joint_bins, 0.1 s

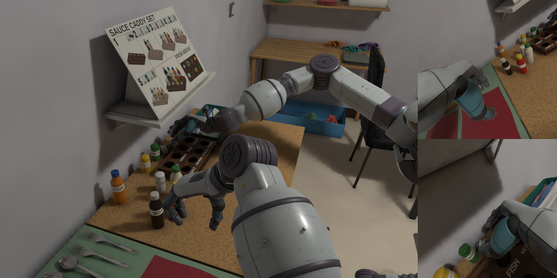R joints 144 40 -122 92 -148 48 -16, 1020 -195 81, 68 49 -54, 57 -82 -3, 49, tips 21 23 153, 30 93 154, 6 93 155. L joints 131 68 -68 118 75 -89 49, 698 314 212, 0 0 -100, -100 -1 0, 61, tips 21 -17 153, 30 -99 155, 6 -99 155. Torso joints 265. Base. Camera 487 792 768, 30 -79 -53, -94 -35 0

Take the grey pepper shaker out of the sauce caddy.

129 125 125 123 134 122 122 105 128 128 128 128 128 128 128 128 128 128 128 128 128 128 128 128 132 128 128 128 128 128 128 128 128 128 128 128 128 128
